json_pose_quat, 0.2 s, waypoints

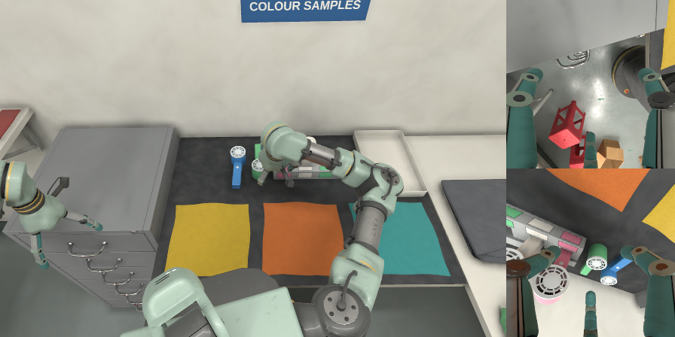R 540 -255 131, 38 -7 -92, 32 94 6, 97, tips 0 -57 147, 49 29 147, -49 28 146. L 438 344 175, 0 0 -100, 0 -100 0, 142, tips 0 82 147, 71 -41 147, -71 -41 147. Base. Camera -44 -46 892, 61 -15 -78, -26 -96 -2
{"right": {"position": [0.540, -0.255, 0.131], "rotation": [0.197, 0.167, 0.966, -0.002], "gripper": 0.097, "thumb": [0.000, -0.057, 0.147], "index": [0.049, 0.029, 0.147], "middle": [-0.049, 0.028, 0.146]}, "left": {"position": [0.438, 0.344, 0.175], "rotation": [0.001, 1.000, 0.000, -0.001], "gripper": 0.142, "thumb": [0.000, 0.082, 0.147], "index": [0.071, -0.041, 0.147], "middle": [-0.071, -0.041, 0.147]}, "base": [0.000, 0.000, 0.000]}

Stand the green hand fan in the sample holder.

{"right": {"position": [0.569, -0.243, 0.120], "rotation": [0.107, 0.357, 0.928, 0.003], "gripper": 0.098, "index": [0.049, 0.029, 0.146]}, "left": {"position": [0.438, 0.343, 0.175]}, "base": [0.000, 0.000, 0.001]}
